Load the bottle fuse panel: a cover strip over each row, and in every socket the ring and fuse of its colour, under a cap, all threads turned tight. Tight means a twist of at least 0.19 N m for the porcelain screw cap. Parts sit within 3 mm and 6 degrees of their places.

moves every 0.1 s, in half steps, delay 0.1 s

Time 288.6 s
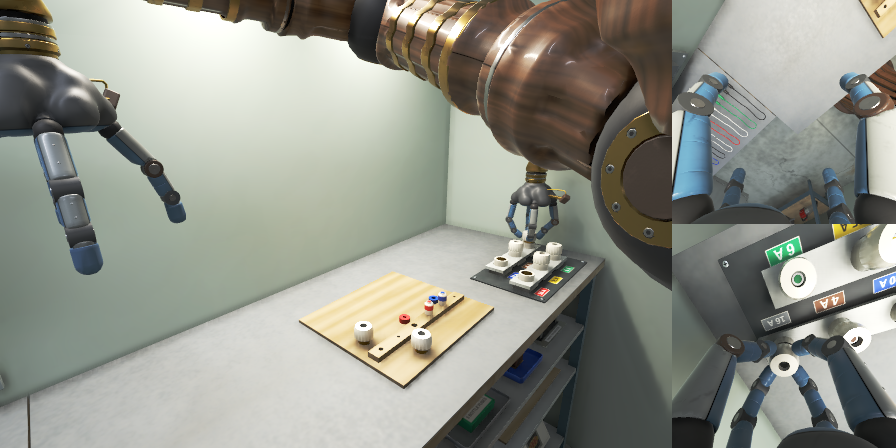C517 R658605536500600499417500555037t500472678i528500678m500528678r472500678e710504450 L425526343500600500575500566195t500610679i610500679m500390679r390500679e518468386

R498496498502592498500e493494505
R500498498502592500500
R500498498500594500500e493498505
R500498498500594500500
R500498498502594500500e493498507
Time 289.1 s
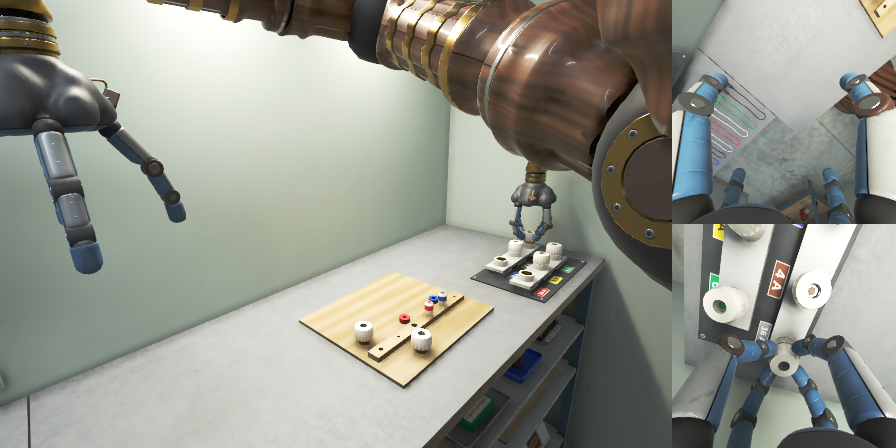C517 R658605536501600499491501600037t500471678i528500678m500528678r472499678e709502450 L425526343500600500575500566195t500610679i610500679m500390679r390500679e518468386

R501498496502594500500
R500498498500592500500t500511495m498484493e491492506
R500498498500592500500
R498498498502594500500
R498498498502594500500e493494505
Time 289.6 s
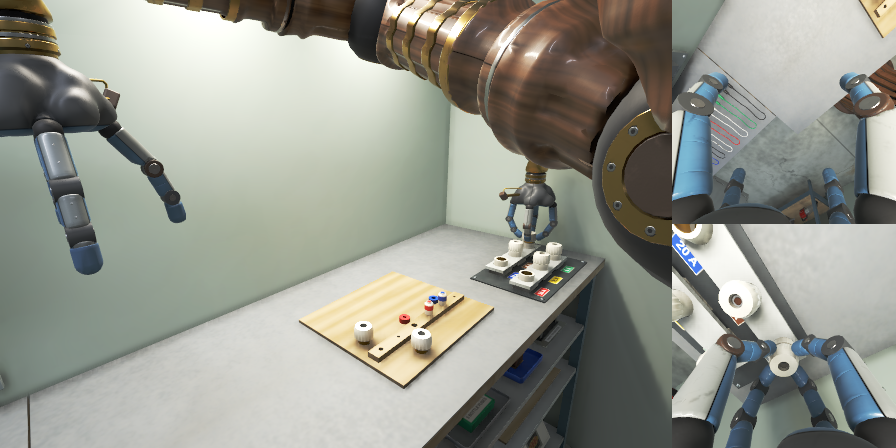C517 R658605536500600500572500569037t500472678i528500678m499528678r472499678e709501451 L425526343500600500575500566195t500610679i610500679m500390679r390500679e518468386

R500498498500592500500
R500498498500592500500e488494510
R500498498500594500500t500508496i488502494m499489495r512500494e481474513
R500498498502594498500t500502499i496500499m500497499r504500499e479466512
R498498498502592498500t500499500i501500500m500501500r499500500e475458512
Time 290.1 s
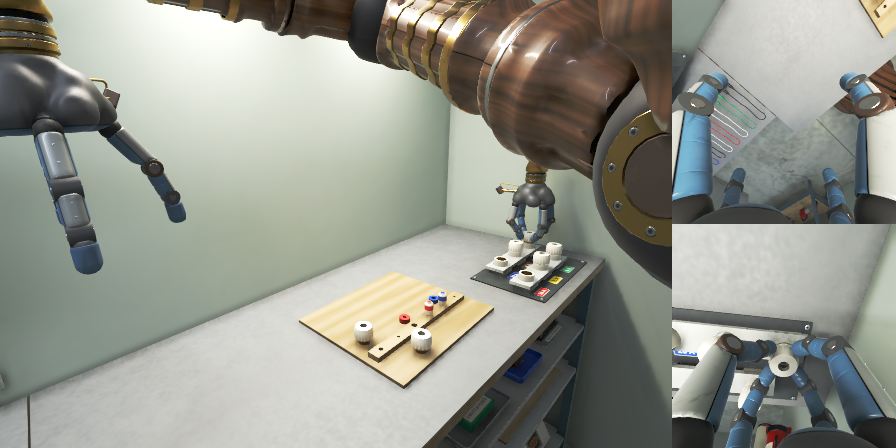C517 R658605536501600500599499487037t500471678i528501678m499529678r471499679e706494452 L425526343500600500575500566195t500610679i610500679m500390679r390500679e518468386

R499498496500544500500t500498500i502500500m500501500r499500500e486490510
R500498498500466500500t500498500i502500500m500501500r498500500e515556497
R500500498500420500500t500498500i502500500m500502500
R503498496500408500500t500495500i505499499m501504499r494500499
R499496496500404500500i505499500m501505500r495500500
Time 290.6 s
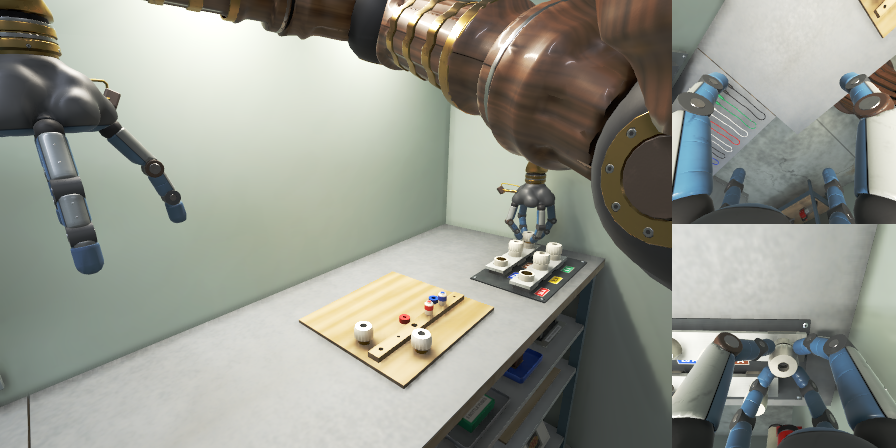C517 R658605536501600500599499514045t500467678i532501678m499532678r468500679e708499451 L426526343500600500575500566195t500610679i610500679m500390679r390500679e518468386

R499496496500406500500
R498498498500408500500e498512502
R500498498500406500500t500499500
R500496498500406500500e495510505
R502496498500408500500
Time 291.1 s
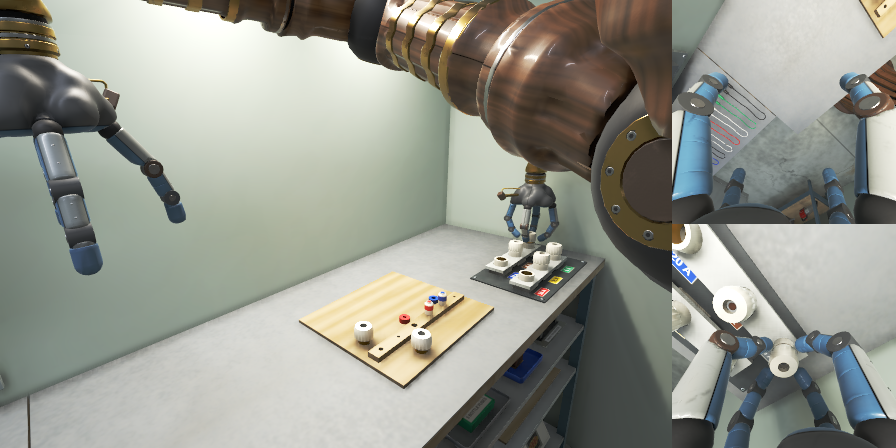C517 R658605536501600500550500586052t500464678i536500679m500536679r464500679e710502450 L425526343500600500575500566195t500610679i610500679m500390679r390500679e518468386

R501498496498408500500e495510503
R499500496498408500500
R498498498500406500500e495508503
R500498498500406500500
R500494498500408500500e495510505
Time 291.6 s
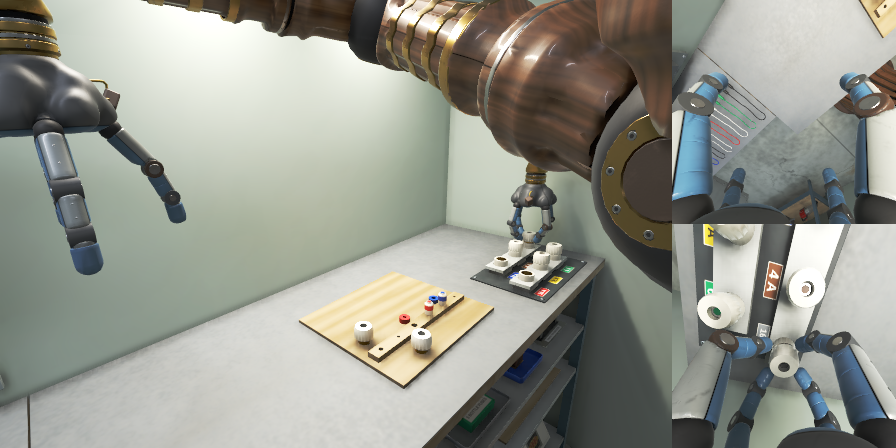C517 R658605536500600500464500593052t500464678i536500679m500536679r464500679e710504450 L425526343500600500575500566195t500610679i610500679m500390679r390500679e518469386

R498496498500408500500
R500498498500408500500e495508505
R499500496500408500500
R498496498500406500500e495504505
R499498496500406500500
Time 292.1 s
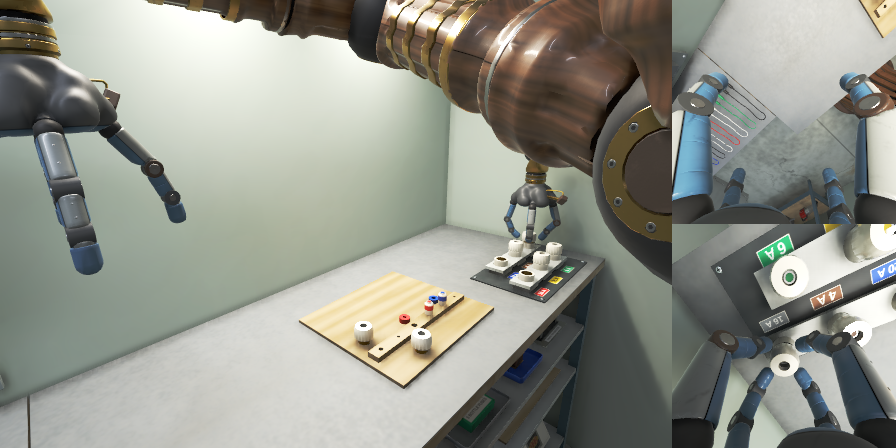C517 R658605536500600500405500530052t500464678i536500679m500536679r464500679e710506450 L425526343500600500575500566195t500610679i610500679m500390679r390500679e518468386

R501496496500408500500e495506505
R501498496500408500500
R500496498500406500500e493508507
R498498498500406500500
R500496498500408500500e495506503
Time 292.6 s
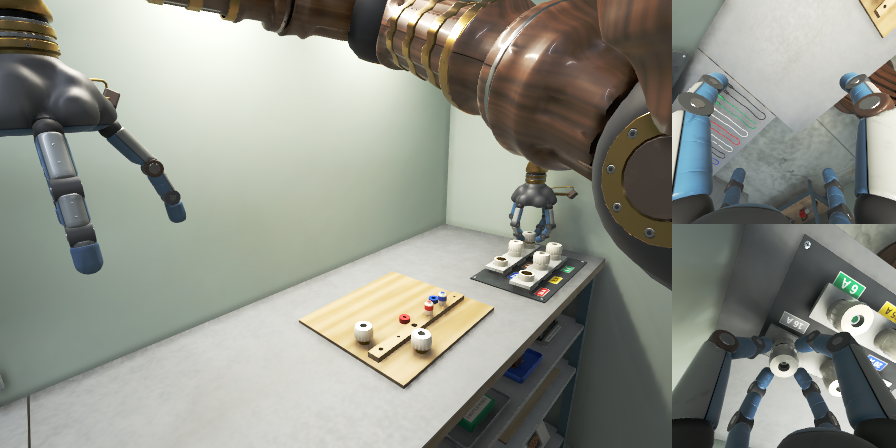C517 R658605536500600499417500444052t500464678i536500679m500536679r464500679e711507450 L425526343500600500575500566195t500610679i610500679m500390679r390500679e518468386

R501498496500408500500e495502503
R500496498502408500500
R498496498502408500500t500502500i497500500m500497500r504500500e495508505
R501498496500406500500t500508500i492500500m500492500r505500500
R501496496500406500500t500510500i491500500m500490500r505500499e493502507
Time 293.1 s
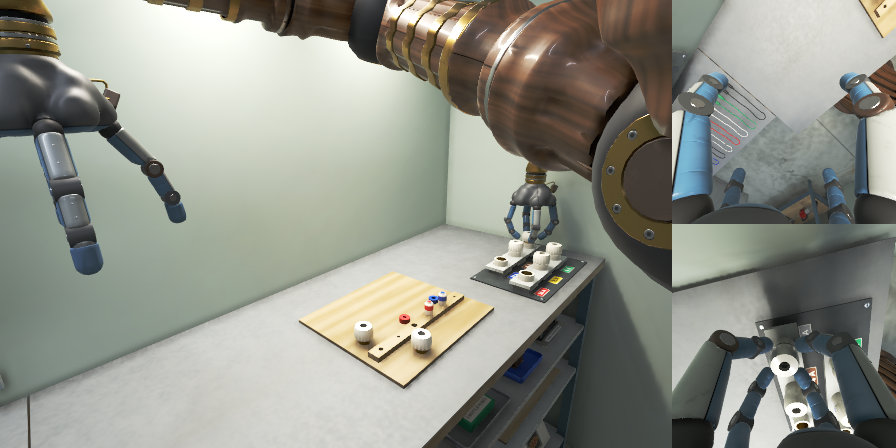C517 R658605536500600500492500400047t500467678i533500679m500533679r467500679e711508449 L425526343500600500575500566195t500610679i610500679m500390679r390500679e518468386

R500496498500432500500t500504500i495500500m500495500r506500500
R500498498500472500500t500499500i499500500m500499500r505500500
Rm501500499r501500500
Rt500506498i492500497m501492497r505501497
Rt500510497i486500494m501485494r512501494
R498498498500524500500t500510496i485500493m500484493r513500493
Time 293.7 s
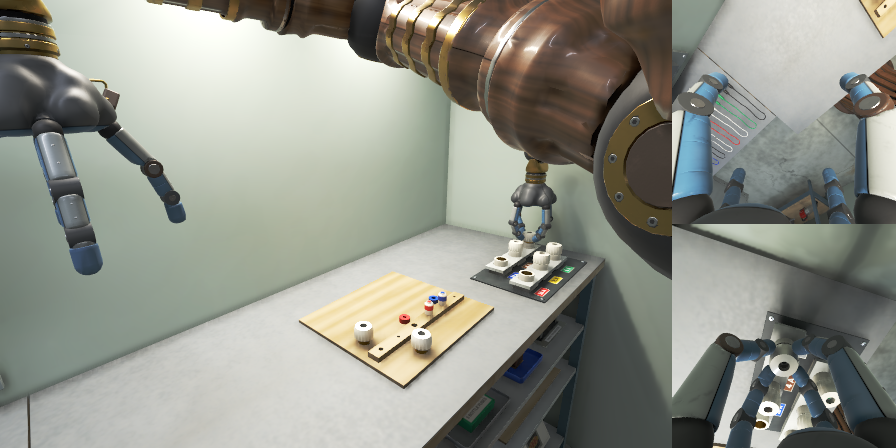C517 R658605536500600500522499402038t500471678i528500679m499529679r471500679e711508449 L425526343500600500575500566195t500610679i610500679m500390679r390500679e518468386

R499498496502562500500i487500494m501486493r512500494
R499498496502586500500i486500493m500485493e495502505
R500498498500594500500t500510496i484501493m499484493r513500494
R500498498500594500500t500511495i483501492m499482492r515500493e490498508
R500498498500594500500t500512494i482501491m499481491r516500492
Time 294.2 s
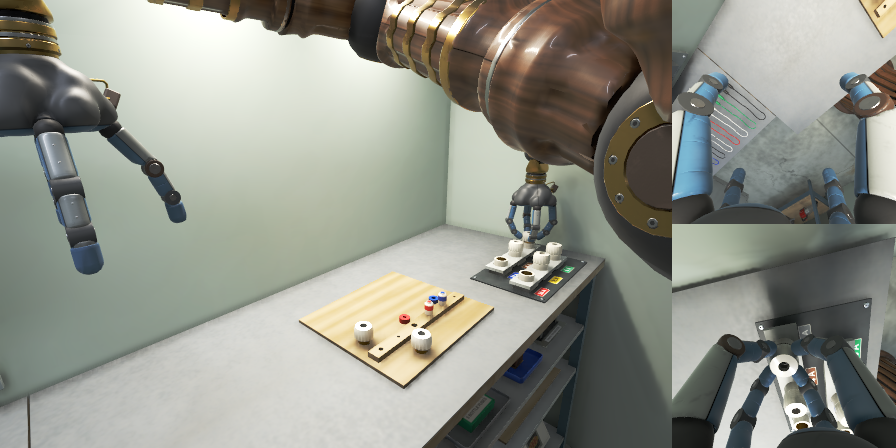C517 R658605536500600500456500410036t500472678i528500679m500528679r472500678e711507449 L425526343500600500575500566195t500610679i610500679m500390679r390500679e518467386

R498498498500594500500e493498505
R498498498500592500500
R498498498500592500500
R498498498502594500500e495502505
R498498498502594500500
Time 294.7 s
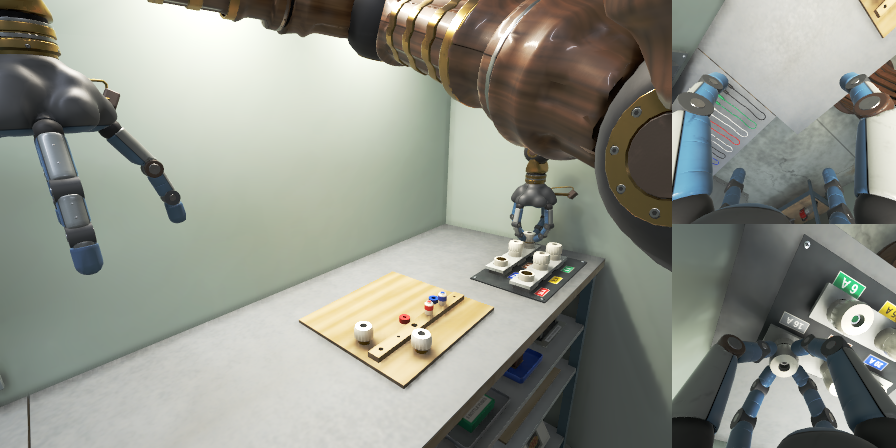C517 R658605536500600499402500478036t500473678i528500679m500528679r472500678e711507449 L425526343500600500575500566195t500610679i610500679m500390679r390500679e518468386

R500498498500592500500i482501491r515499493e493496507
R500498498500592500500
R500498498500594498500
R500498498500594500500e493500507
R500498498502594500500
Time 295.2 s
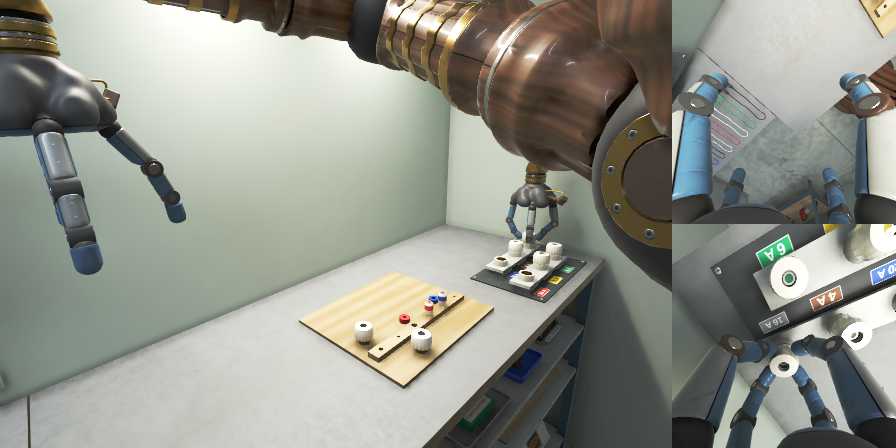C517 R658606536500600499422501562036t500472678i528500678m500528679r472500678e710506450 L425526343500600500575500566195t500610679i610500679m500390679r390500679e518468386

R500498498502594498500
R500498498500592500500e493498507
R500498498500592500500
R500498498500594500500
R500498498502594500500i483502491e495502505
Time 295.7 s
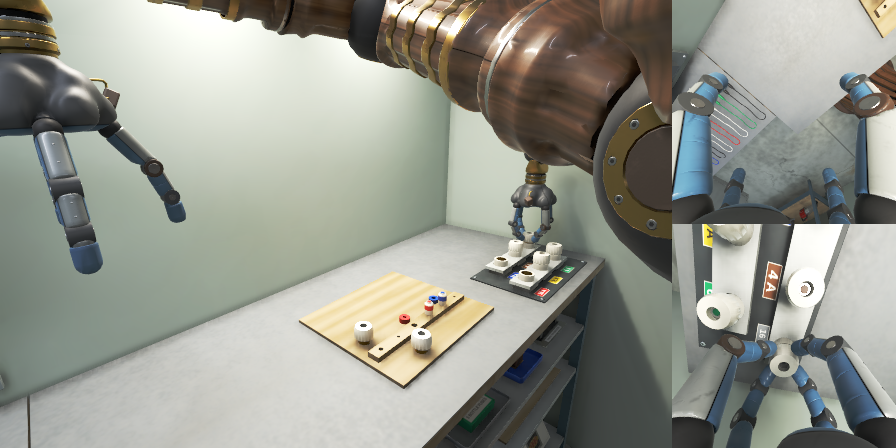C517 R658606536500600500500500600036t500472678i528500678m500528679r472499678e710505450 L425526343500600500575500566195t500610679i610500679m500390679r390500679e518468386

R500498498502592498500
R500498498500592498500e492498509
R500498498500594500500
R500498498500594500500e493496505 Le502502500
R501498496502594500500
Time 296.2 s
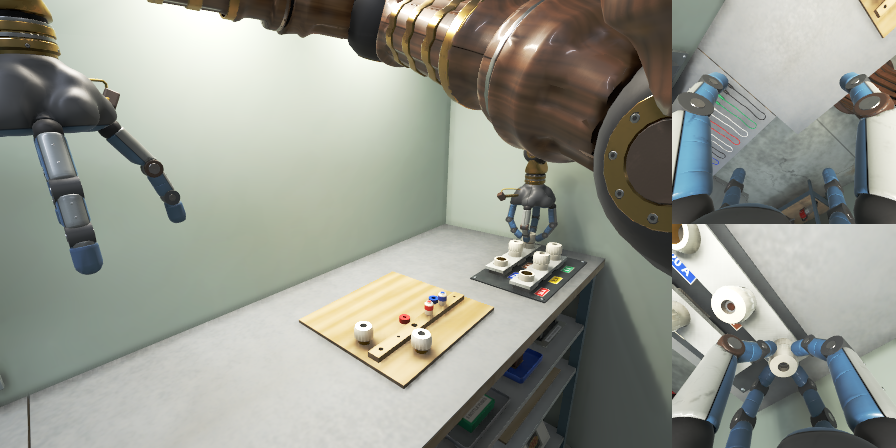C517 R658606536500600500578500562036t500472678i527500678m499528679r471499678e710504450 L425526343500600500575500566195t500610679i610500679m500390679r390500679e518467386

R501498496502592500500e493494507
R501498496500592500500t500509496i488501495m500487494r511500495
R501498496500594500500t500502499i496500499m500496499r503500499
R500498498500594500500t500499500i501500500m500501500r499500500e490500508
R500498498500544500500t500499500r499500500
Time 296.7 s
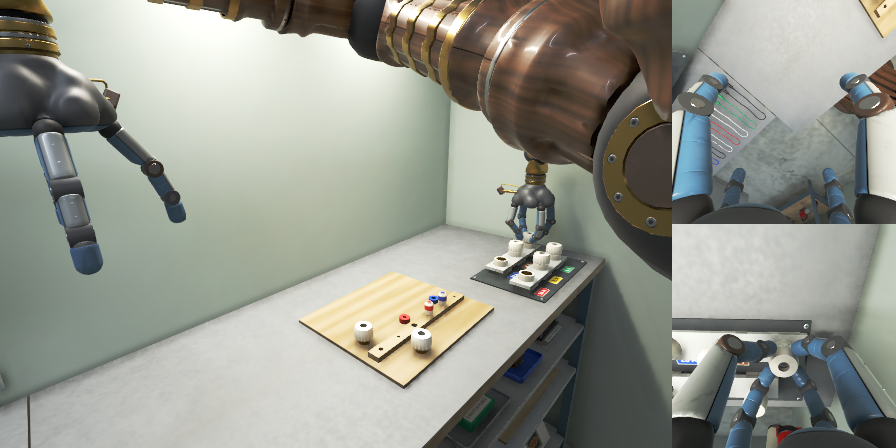C517 R658606536500600500598500478038t500471679i528500679m500529679r471500678e709502451 L425526343500600500575500566195t500610679i610500679m500390679r390500679e518467386

R499498496500466500500t500498500i502501500m500502500r498500500
R499498496500418500500t500498500i502500500m500502500r498500500e498512502
R500498498500406500500t500494500i506500500m500506500r494500500
R500498498500406500500i506499500r495500500e495510503
R501498496500408500500i505500500m500504500
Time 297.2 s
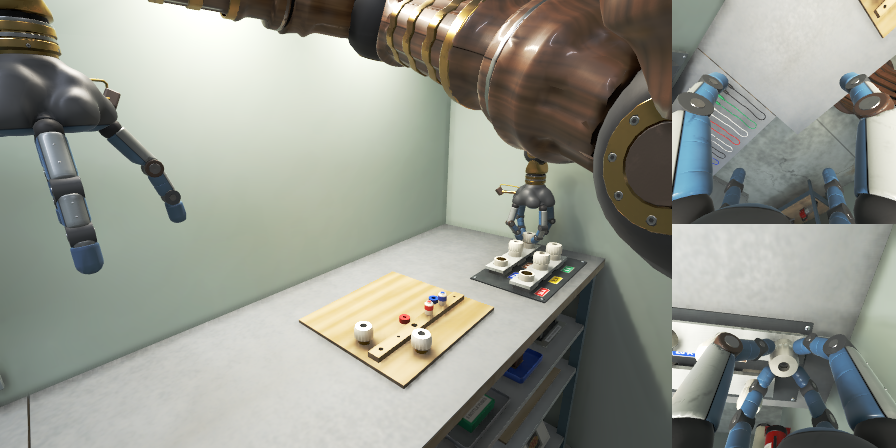C517 R658606536500600499597500523048t500466679i533500679m499533679r466499679e710504450 L425526343500600500575500566195t500610679i610500679m500390679r390500679e518467386

R498496498500408500500i502500500m501502500e495508503
R498496498500406500500
R500498498500406500500e495506505
R501498496500408500500
R498496498500408500500e495506503
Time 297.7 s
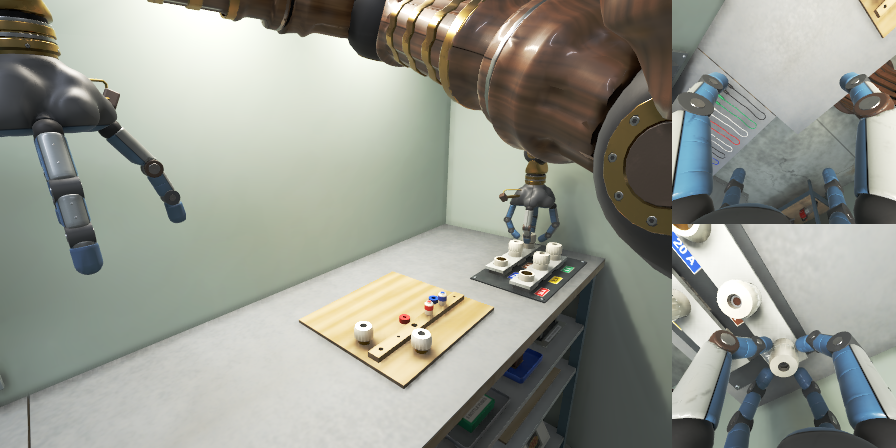C517 R658606536501600500543500590053t500464679i536500679m500536679r464499679e710505450 L425526343500600500575500566195t500610679i610500679m500390679r390500679e518467386

R498498498500408500500
R500498498500406500500e493504507
R501498496500406500500
R500496498500408500500
R498496498500408500500e493508507
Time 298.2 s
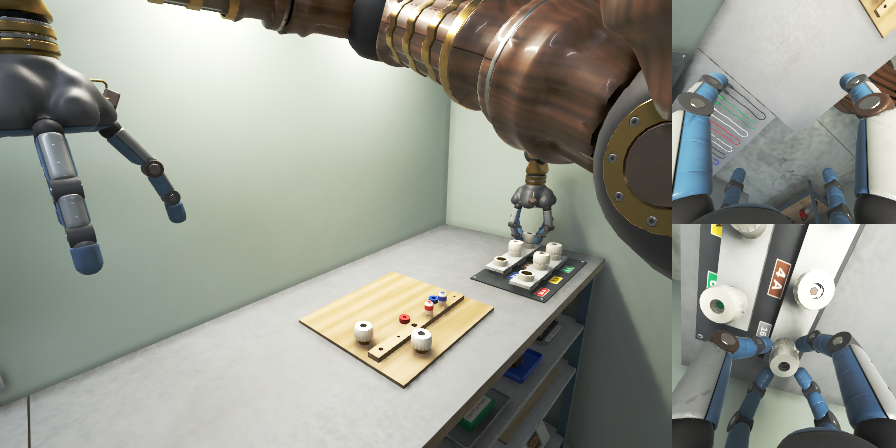C517 R658606536500600500456500590053t500464679i536500679m500536679r464499679e711506450 L425526343500600500575500566195t500610679i610500679m500390679r390500679e518467386

R500496498500408500500
R501496496500406500500e493502507
R501498496500406500500
R498498498500408500500
R498500498500408500500e493506505
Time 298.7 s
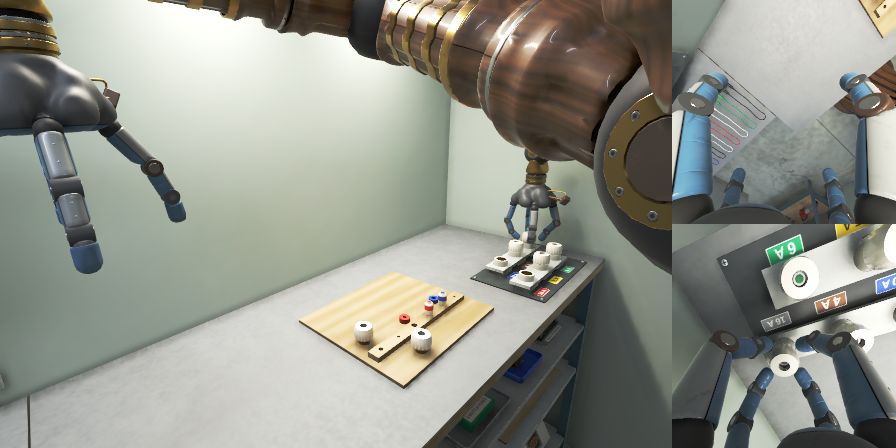C517 R658606536500600500402500522053t500464679i536500679m500536679r464499679e711507449 L425526343500600500575500566195t500610679i610500679m500390679r390500679e518467386

R498496498500408500500 Le500510502
R501496496500408500500t500503500i497500500m500496500r503501500
R499498496500406500500t500509500i491500500m500494500r508501500e495504503
R500496498502406500500t500507500i490500500r510500500
R500496498500432500500t500505500i495500500m500494500r505500500
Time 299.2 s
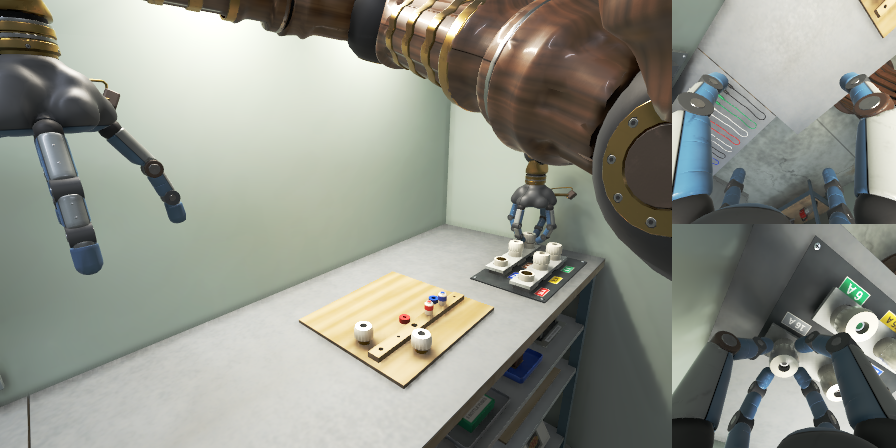C517 R658606536500600500422500437043t500469679i531500679m500532679r468500679e711507449 L425526343500600500575500566195t500610679i610500679m500390679r390500679e518468386

R501498496500472500500t500501500m500497500
Rt500505497i492499496m500492496r507500496
R498498498t500509496i487499494m500488494r512501494
Rt500510495i485499493m500487493r514501493
R500496498500524500500t500513494i481499490m500482491r518501491
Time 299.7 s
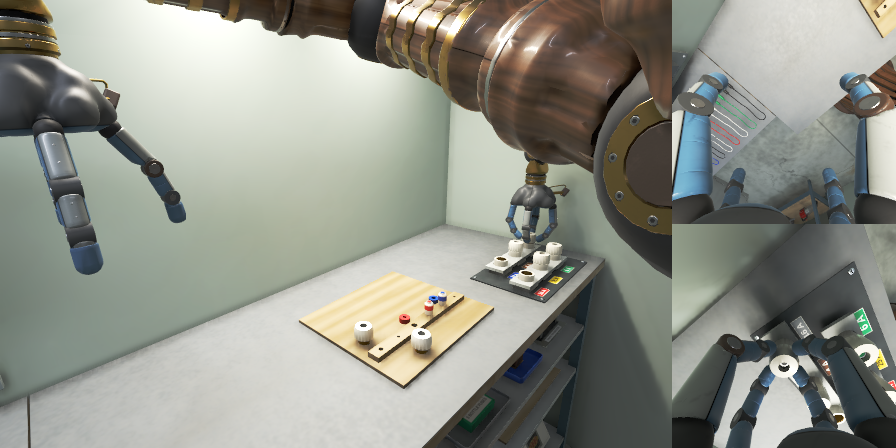C517 R658606536500600500437500422038t500472678i529501679m500529679r471500678e711508449 L425526343500600500575500566195t500610679i610500679m500390679r390500679e518468386

R500496498500562500500t500514493i478499489m500480490r520500490e493494505
R499496496502588500500t500510495i484499492m499486493r514499493
R499496496502594498500t500511495i482500491m498483492r516499492
R498496498500594500500t500513493i479500489m498481490r519499490e493500505
R500496498500594500500t500514493m498480490r520499490
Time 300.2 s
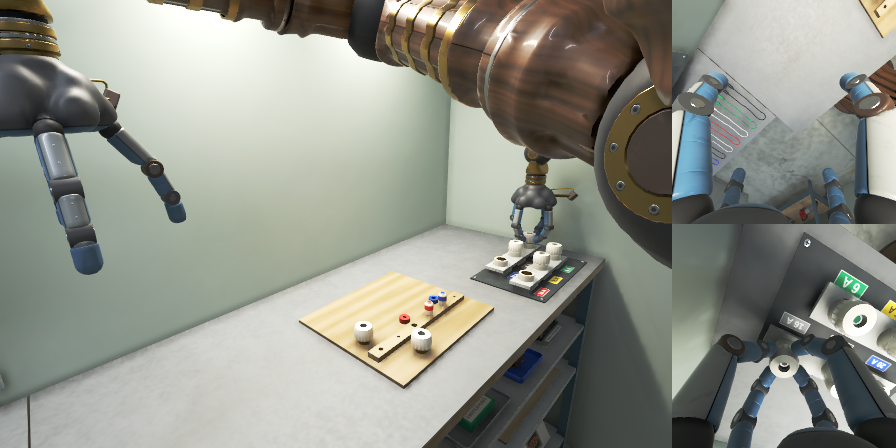C517 R658606536501600500402501478037t500472678i528500678m501528678r472500678e710507450 L425526343500600500575500566195t500610679i610500679m500390679r390500679e518467387

R500496498500594500500i478500489e493502507
R498496498502594500500
R498494498502594500500e493496507
R500496498500594500500
R500496498500594500500
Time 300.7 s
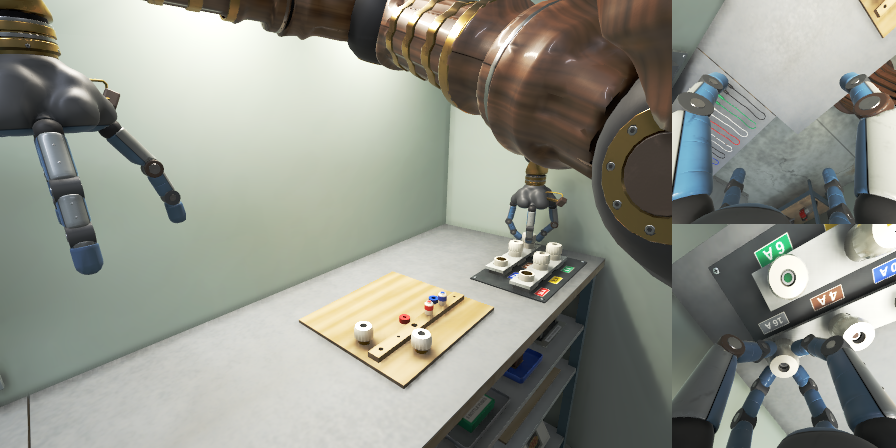C517 R658606536500600500423501563036t500472678i528500679m501528678r472500678e710506450 L425526343500600500575500566195t500610679i610500679m500390679r390500679e518467386

R500496498502594500500e493500505 Le502506500
R500496498502594500500
R500496498500594500500e493496507
R500496498500594500500
R500496498500594498500
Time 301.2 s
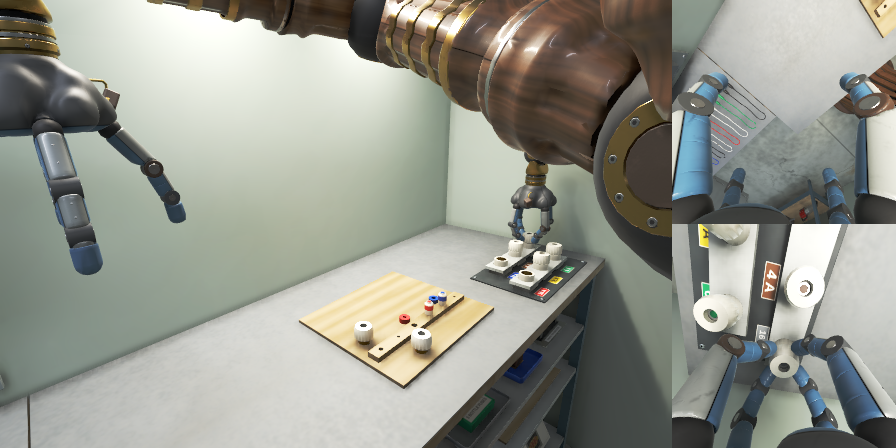C517 R658607536500600499502501600036t500472678i528500678m501528678r472500678e710505450 L425526343500600500575500566195t500610679i610500679m500390679r390500679e518468386

R500496498502594500500e495498505
R500496498502594500500
R500496498500594500500e493498507
R500494498500594500500
R500496498502594498500e493494505
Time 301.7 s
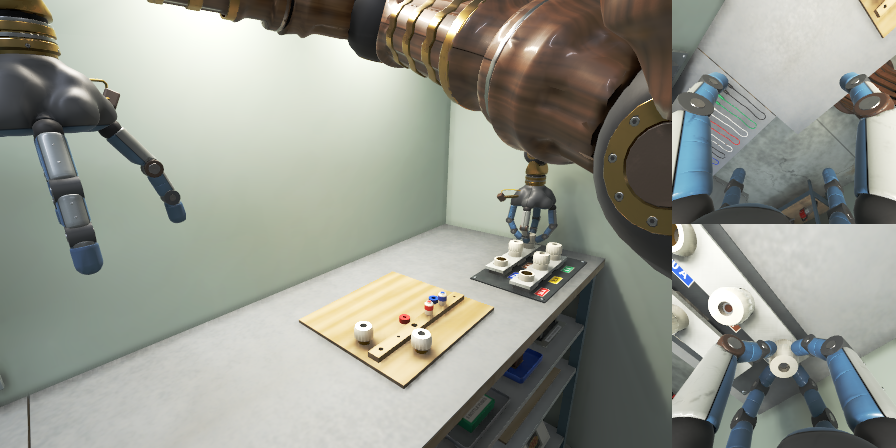C517 R658607536500600499580501560036t500472678i528500678m501528678r472500678e710504450 L425526343500600500575500566195t500610679i610500679m500390679r390500679e518467386

R500496498502594498500i479500489r520498490
R500494498500594500500i479501489m497481491e490498508
R500494498500596500500
R500494498500572498500t500514493i479505489m492481491r520493490
R501494496502532500500i480508490r520490490
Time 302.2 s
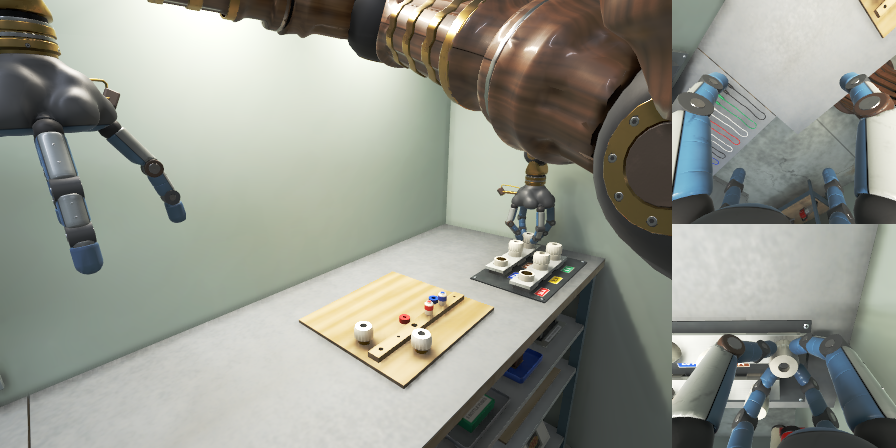C517 R658607536500600499597500478035t500472678i527494678m506528678r473506678e709503451 L425526343500600500575500566195t500610679i610500679m500390679r390500679e518468386

R501494496502508500500i481511490m487482491r519485490
Ri482513490m486482490r520483489
Ri482511490m488482491r520485489
Rt500507497i491504496m496492496r510496496
Rt500499500i500499500m501500500r500501500
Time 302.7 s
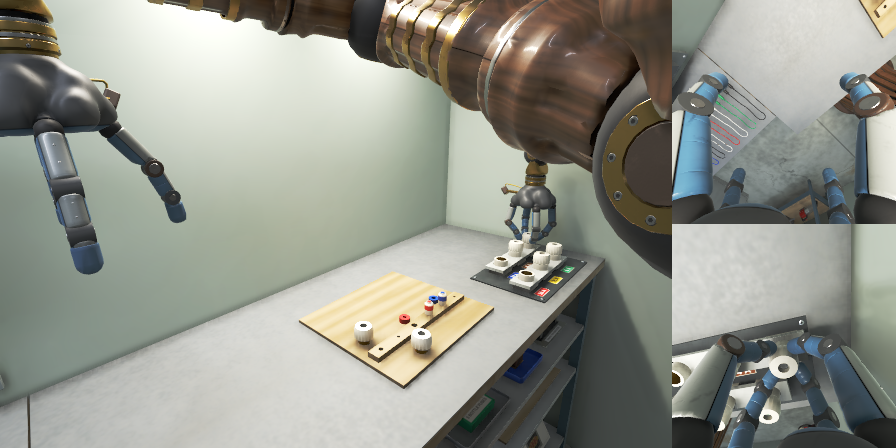C517 R658607536500600500596500472036t500472678i526493678m507527678r472507678e710503450 L425526343500600500575500566195t500610679i610500679m500390679r390500679e518468386

Ri501500500m500501500r499500500
Rt500499500i501501500m499501500r498499500
Rt500499500i501501500m499502500r498499500
Rt500497500i502501500m499503500r497499500
Rt500493499i508504499m497507500r494497500
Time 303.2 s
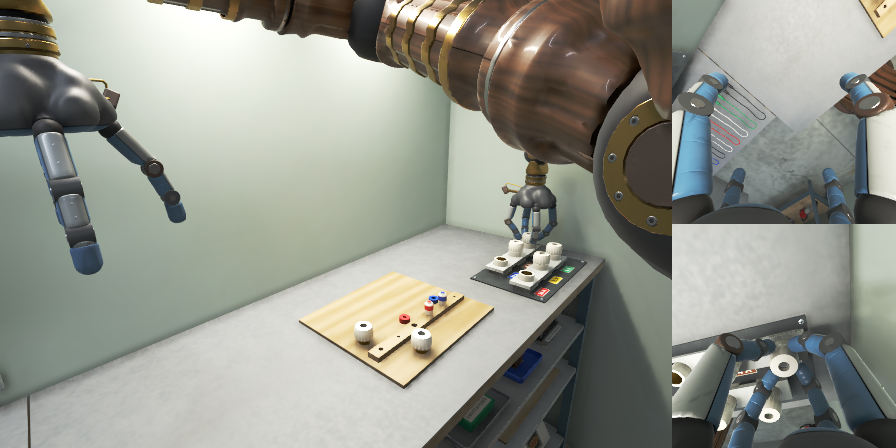C517 R658606536500600500596500471042t500469679i529493679m507530678r469507678e710503450 L425526343500600500575500566195t500610679i610500679m500390679r390500679e518468386

Rt500494500i508506500m495507501r494495501
Rm495505500r495495500
Ri503503501m496502500r497496500
Rm498501500
hold
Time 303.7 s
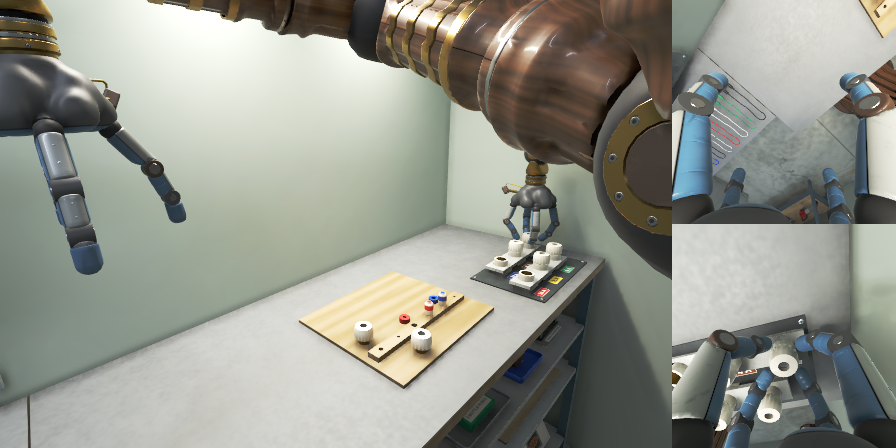C517 R658607536500600500596500470054t500463679i537500679m501537679r463501678e710503450 L425526343500600500575500566195t500610679i610500679m500390679r390500679e518468386

Ri500501500
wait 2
R500490498
R500482498
R500470498e493480505
R499460496t500501500
R495464493500496500500t500506500i494500500m499494500r505499500
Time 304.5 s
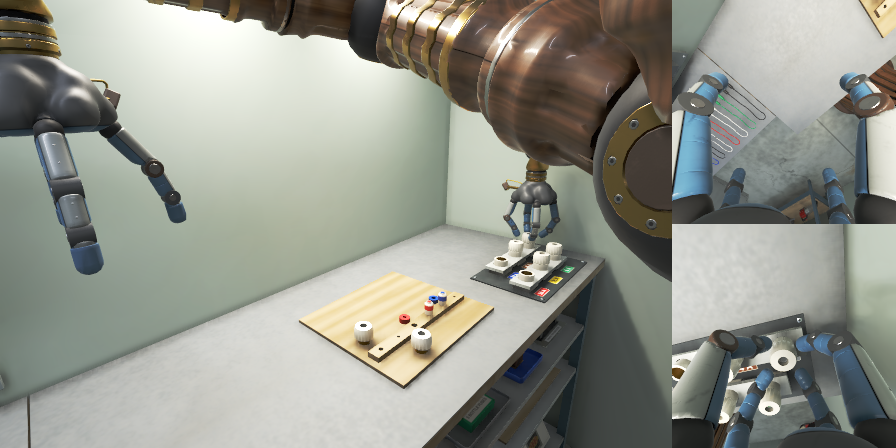C517 R658601536500600500596500471054t500463679i537500679m501537679r463501678e710499450 L425526343500600500575500566195t500610679i610500679m500390679r390500679e518468386

R490478490500490500500t500510500i490500500m499490500r511499500
R476492479498478500500t500503499i496500499m500496499r504500499
R461496468500462500500t500507497i490500496m500490496r510500496
R444498455500446500500t500503500i496500500m500497500r503500500e495496503
R428498441500434500500t500502500i497500500m500497500r502500500e490496508
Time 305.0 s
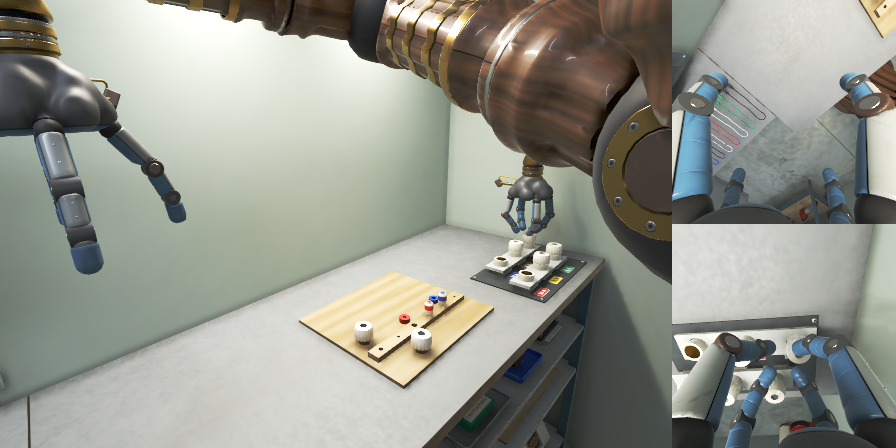C517 R650599529501600500600499499033t500473677i526500677m500526677r473500677e710497449 L425526343500600500575500566195t500610679i610500679m500390679r390500679e518468386

R415496433500426500500t500504499i494500498m500494498r506500498e486496511
R410498428498426500500t500499501i501500501m500502501r498500501e483500513
R408498425498426500500t500502499i497500499m500497499r503500499e476504520
R408498425498426502500t500498501i503500502m500503502r497500502e473504521
R408498425498426502500t500501500i498500500m500498500r501500500e465500526
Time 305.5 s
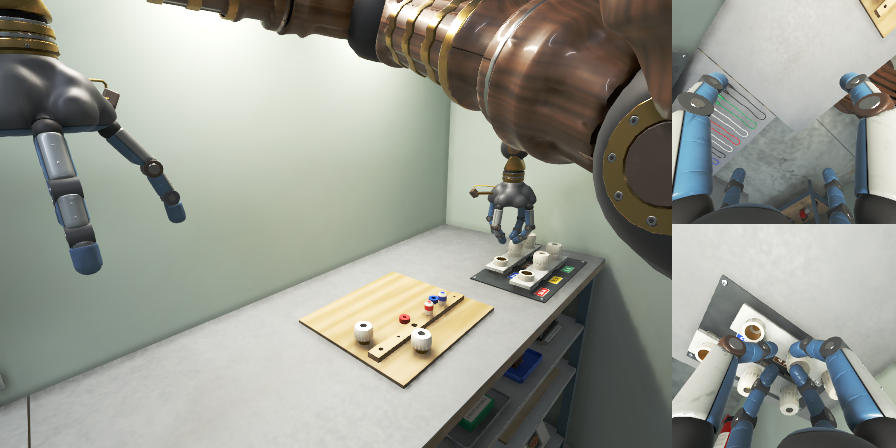C517 R625598510501600500576499565030t500475677i524500677m500525677r475500677e706495453 L425526343500600500575500566195t500610679i610500679m500390679r390500679e518467386

R408498425498426500500t500505498i493500497m500493497r506500497e462502527
R408496427500426500500t500499500i499500500m500500501r499500500e453506532
R408498427498426502500t500498501i504500502m500504502r498500502e449504533
R408500425498426502500r496500503e440506535
R408498425500426500500m500503501e434506536
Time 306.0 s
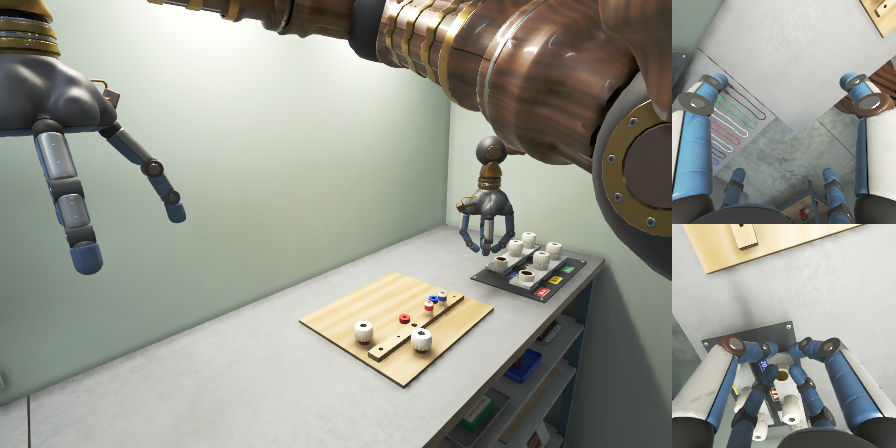C517 R599599491501600500514500599032t500474678i525500679m500526679r474500678e693495461 L425526343500600500575500566195t500610679i610500679m500390679r390500679e518468386

R408498425500426500500e432508536
R408498425498426502500e426510535
R410498428498424502500e420508534
R414498430498424500500e412508532
R423498436500426500500e420510525
